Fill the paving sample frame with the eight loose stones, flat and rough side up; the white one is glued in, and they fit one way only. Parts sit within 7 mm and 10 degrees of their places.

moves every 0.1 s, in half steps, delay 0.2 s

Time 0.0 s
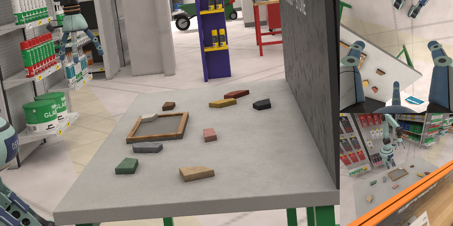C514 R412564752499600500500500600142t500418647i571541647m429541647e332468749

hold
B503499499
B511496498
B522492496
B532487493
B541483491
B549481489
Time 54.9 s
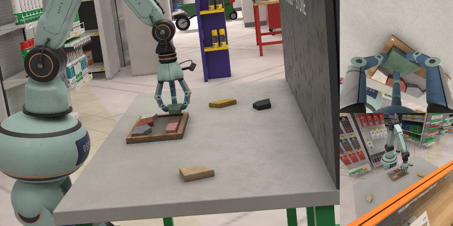C514 R491610709500600500498500400047t500469645i528516646m473516646e437479713

R500514500
R500518500
R500514500
R500510500
R502506500500502500500t500504499m513496496
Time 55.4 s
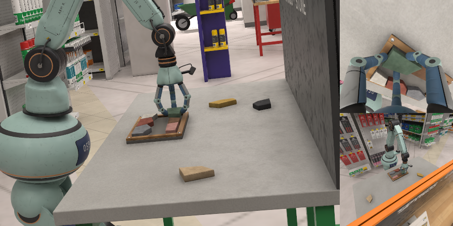C514 R490613709500600500498500400047t500469645i528516646m473516646e439480713

R502502500500504500500i486497496
R502498500
Rt500503499i490497497m510497497
R500500500t500501500i497499499m504499499
Rt500499500i501500500m499501500
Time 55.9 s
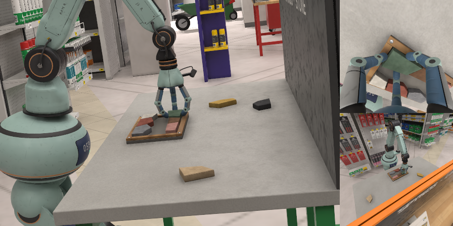C514 R491615709500600500497500400047t500469645i528516646m473516646e440481713

Rt500497500i503501500m497502500
Rt500495500i504502500m496502500
Rt500494500i505503500m495503500
Rt500495501
Rt500496501
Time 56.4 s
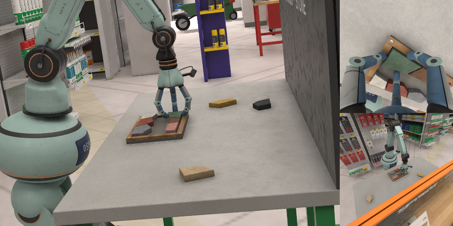C514 R491615709500600500497500400055t500465646i531518646m469518646e440481713

hold
hold
R500494500i500500501
R502486502
R511478509498504500500
R522474518498512500500t500496500i503502500m496502501
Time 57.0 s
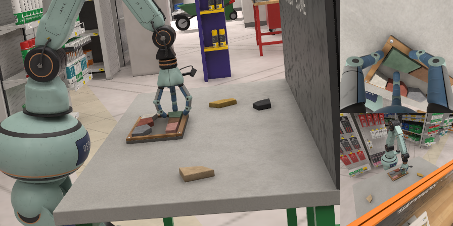C514 R491615709500600500497500400063t500461647i535520646m466520646e440481713

R543478535500522500500
R565484553502532500500t500494500i505503500m495502500
R583494567502542500500t500494500i505503500m495503500
R593498576500548500500m496502500
R596502578500548500500
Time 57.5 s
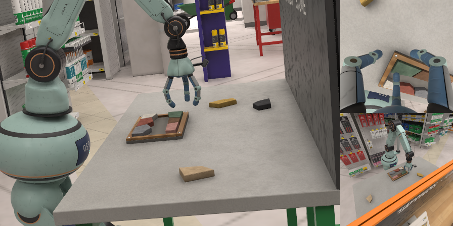C514 R503609718500600500476500403072t500456647i538522647m462522647e441482716

R596504578502548498500
R587508571502544498500
R572510558500538498500
R550508539500526498500
R530504525502514498500
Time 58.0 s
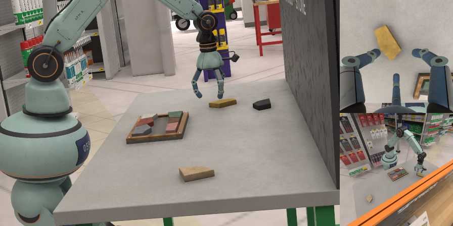C514 R528610738499600499437499422079t500452647i541524647m459524647e457495725

R513502511502508498500
R504500502
hold
hold
R498504498
R496510500500498500500
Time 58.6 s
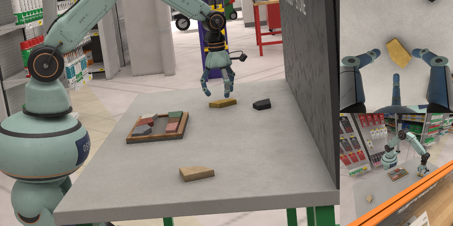C514 R534611743500600500429500430079t500452647i541524647m459524647e462501728

R494518499
R494524499
R496526500
R498524500t500504500i497498500m503498500
R498518500i495497499m505497499
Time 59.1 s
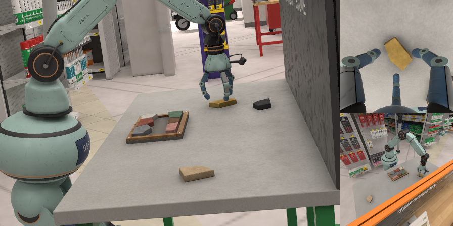C514 R533613743500600500430500429079t500452647i541524647m459524647e463502728

R500512500i497499500m503498500
Rt500504499i495497499m505497499
Rt500501500i501500500m500501500
Rt500505500i495497500m505498500
Rt500511501i490494501m510494501
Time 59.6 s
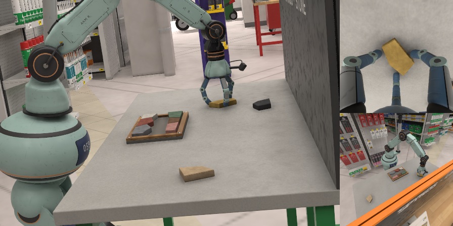C514 R532619743500600500430500429071t500456647i538522646m462522646e464504729

Rt500512500
Rt500505500i499500500m503498500
Rt500501498i495498497m502500498
Rt500505498i490494496m507498497
Rt500507497i486491495m510496496
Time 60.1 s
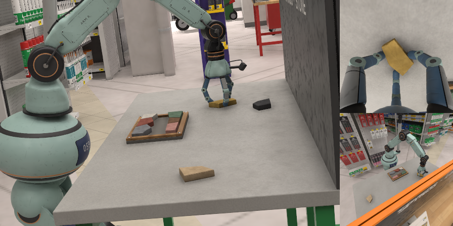C514 R533618743500600500430500429055t500465647i532518648m470517647e464504729

Ri488492496
Rm509498497
Ri488492496m509499498
hold
R500498500
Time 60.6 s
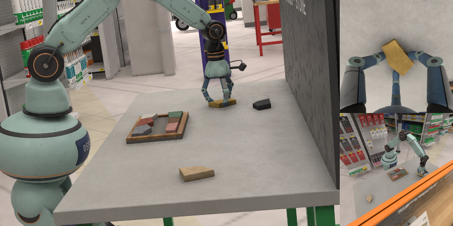C514 R533619743500600500430500429053t500466645i532518646m471515645e464504729

R500490500m509500498
R498478498500498500500
R491464493500492500500
R478456484500486500500
R453460467500472500500
R433472453500460500500
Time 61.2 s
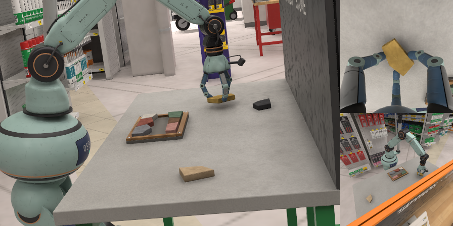C514 R531613742500600500433500426053t500466645i533518646m472516645e462501728

R416484439500448500500
R405494430498440502500
R399500427498436502500
R399500429498436502500t500505499i488491496m509501498
R399500427498436502500
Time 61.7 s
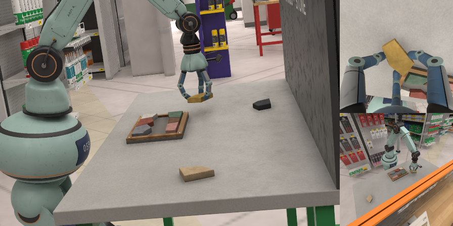C514 R509608727500600500473500404053t500466645i533518646m472516645e448486721

R401502427500436502500
R412506437500444502500
R427506448498454502500
R449506465498468502500i487493497m507500499
R470504477498480500500
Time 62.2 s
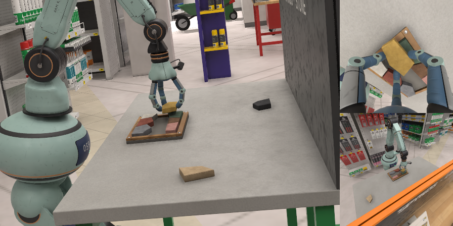C514 R485609709500600501525501403053t500466646i534517646m473517645e432477714

R485502488500490500500
Ri485491495
hold
hold
R500500500498504502500i487492496m507501498
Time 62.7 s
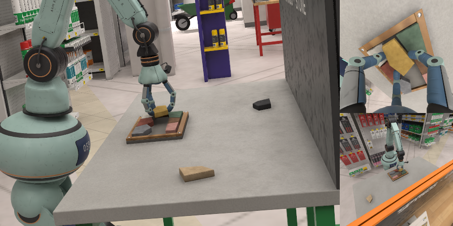C514 R477610704500600500542500409053t500466646i533518646m472517646e428475712

R498502498498506502500
R498506498
R498506500
R500508500
R500510500
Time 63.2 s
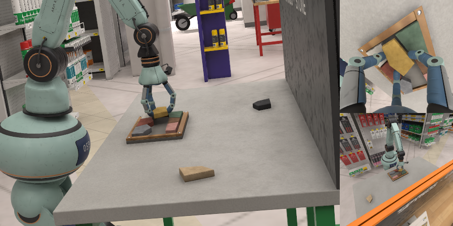C514 R477611704499600499539500408053t500466646i533518646m472517646e429475712

R500510500
R500506500
R500502504500502500500
R499502506
R500502504500502500500
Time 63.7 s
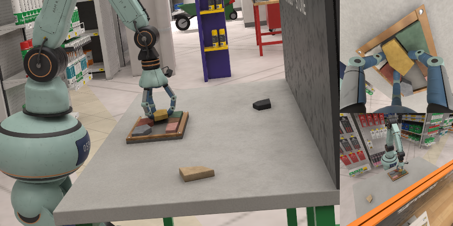C514 R477613704500600499539500408053t500466646i533518646m472517646e431476712

Rt500503499i490494497m505501499
Rt500501500i497498500m502500500
Rt500499500i501500500m499500500
Rt500496500i503501500m497502500
R500504500t500495500i505502500m496503500
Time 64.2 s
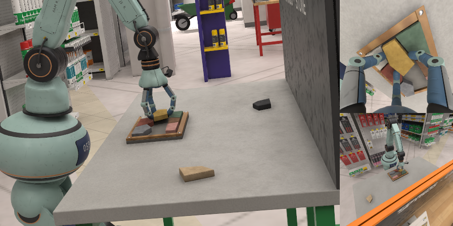C514 R476613704500600499538499407054t500466646i533519646m471517646e431476712

Rt500492500i506503500m493505500
R500502500t500492501m492505501
Rt500492501i506504501m492505501
Rt500494501i505503501m493504501
hold
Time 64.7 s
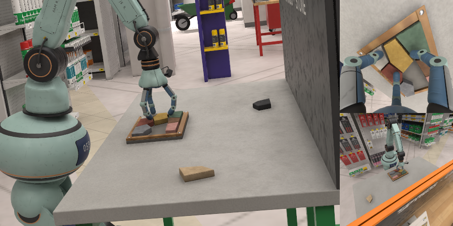C514 R476613704500600499538499407066t500459646i537521646m466520646e431476712

Rm496502501
Rt500499501i503502501
Rm498501501
Rt500500501i502501501m499500501
Rt500501501
R500502500t500501500
R500494500502500500500t500502500i501500500m500499500
R500482500i499500500m501499500
R500464498i496498500m502499500
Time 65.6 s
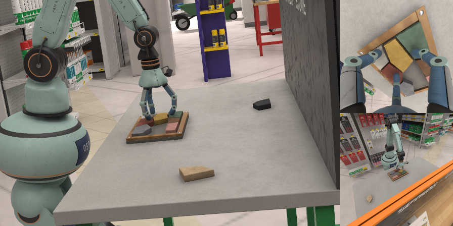C514 R476612704500600499538500408075t500455647i540523647m461523647e431476712

R500452500t500501499
R500458500m502499499
R500472500i498499499
R500486500
hold
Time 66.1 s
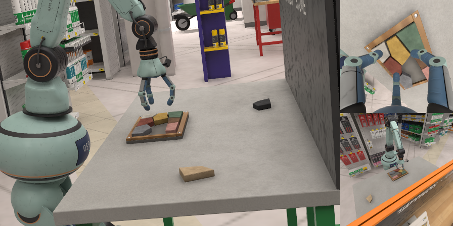C514 R476603704500600500538500408070t500457647i538522647m462522647e423473713

hold
hold
B506495500
B515487500
B523480500
B526478500
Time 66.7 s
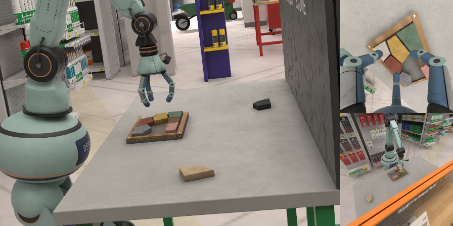C514 R477601704500600500538500408069t500457646i536521646m463521646e422472713

B522481500
B512489500
hold
hold
hold
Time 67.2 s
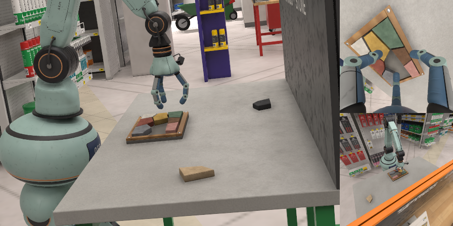C514 R488602692499600501538501408069t500457646i536521646m463521646e432472702

R502500498
hold
hold
R502500502t500499500i502501500m499501500
R512502503500498500500t500497500i503502500m497502500
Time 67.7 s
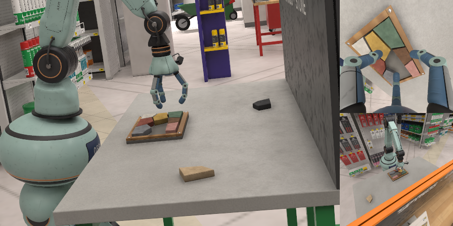C514 R487602693500600500538501408069t500457646i536521646m463521646e432472702

R527502507500494500500t500494500i506503500m495503500
R552504518500490500500
R578508526500486498500
R599512530500482498500
R613512534500480500500
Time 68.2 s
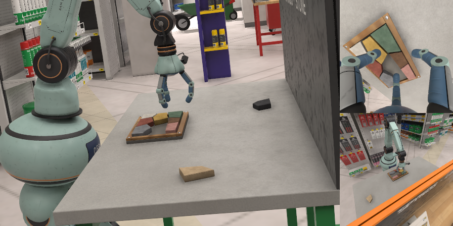C514 R493602695499600500542500409078t500452646i541524646m459524646e437474702

R617514536500478500500
R619514539500478498500
R619514539500478498500
R619514537500478498500
R621514537500478498500
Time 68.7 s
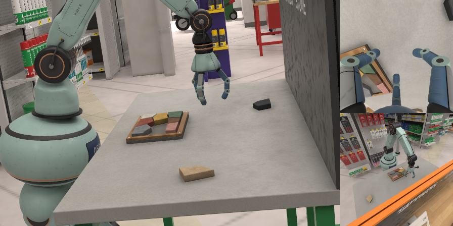C514 R524606704499600500559500419081t500451646i542524646m459524646e458486705

R617512536500478498500
R603512533500480496500
R588512527500484496500
R560508518500490498500
R539506510502494498500
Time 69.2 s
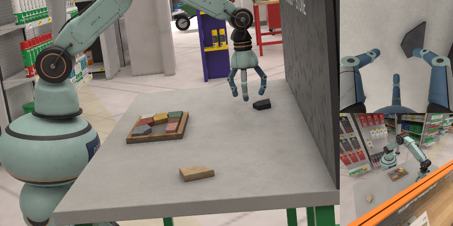C514 R555609714499600499574500433081t500451646i542524646m459524646e478508709

R518502504
R504500500500498498500
hold
hold
R500504500
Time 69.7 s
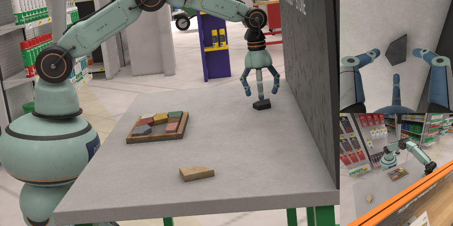C514 R565610716500600500578500437081t500451646i542524646m459524646e484517711

R502510500
R502518498
R500524498
R500526498
R500524500t500504500i497498500m503498500
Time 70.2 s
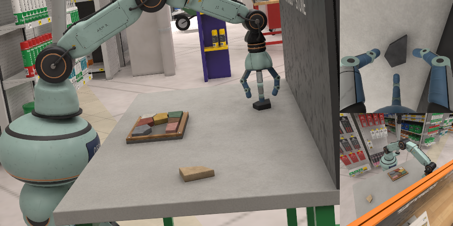C514 R565613716500600500578500437081t500451646i542524646m459524646e484518711

R500520500i495497500m505497500
R500512500i497498500m502499500
R502504500t500504500i495497500m505497500
Rt500501500i500500501m499500500
R500500500t500511500i490495500m510494500
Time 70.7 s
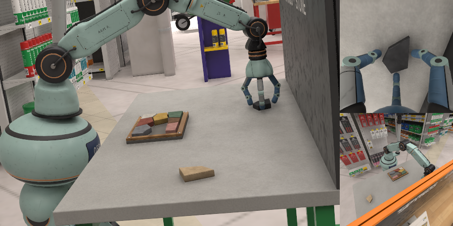C514 R565618716500600500578500437073t500455646i539522646m462522646e486521711

Rt500512500i490494500m510494500
R500500500t500512500i489494500m510494500
Rt500501499i498499499m501499499
Rt500504498i494496498m506496498
Rt500508497i489493496m511493496
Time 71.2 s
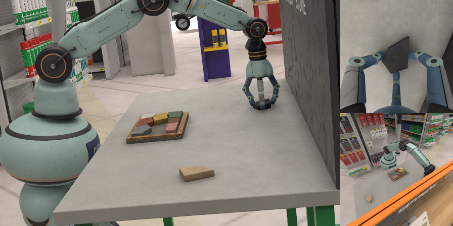C514 R565618716500600500578500437058t500463647i532519648m468519647e486521711

Rt500509497i489493496
R500500500
hold
Rt500509498
Ri491493497
R500494500
R500484500
R494470497
R483458494
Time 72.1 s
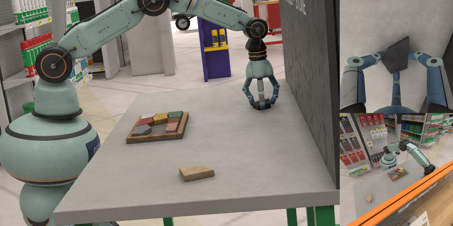C514 R565618716500600500578500437057t500463646i531518646m469518646e486521711

R459458486
R436466475
R415478465500498500500
R398490459i491492497m509493497
R388496456500498502500
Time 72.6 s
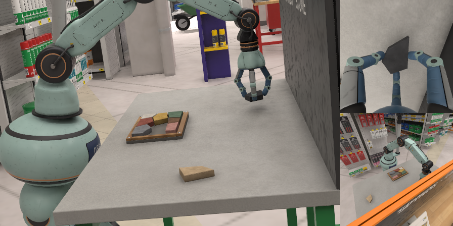C514 R557609713501600500578500437057t500462646i531518646m469518646e478508709

R384500454
R384500456500498502500
R386498456
R384498454500498502500
R386500456
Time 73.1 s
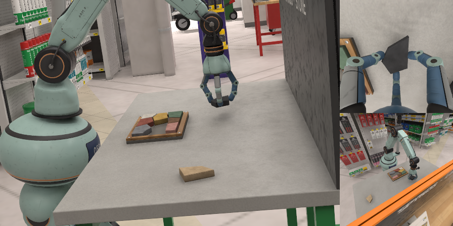C514 R530608703501600500579499439057t500462646i531518646m469518646e460488703

R386500456500498502500
R386502454i491493497m508492497
R394504457498498502500
R407504464
R428504472
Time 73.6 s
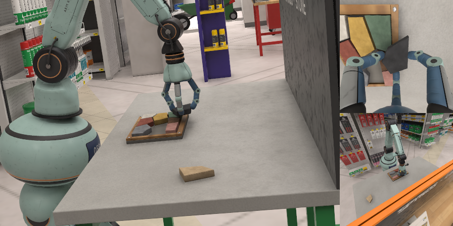C514 R494608689501600501580499440057t500462646i531518646m469518646e442476700

R454504481500498502500
R477502490i492492497
R492500495
hold
R500500500500500502500
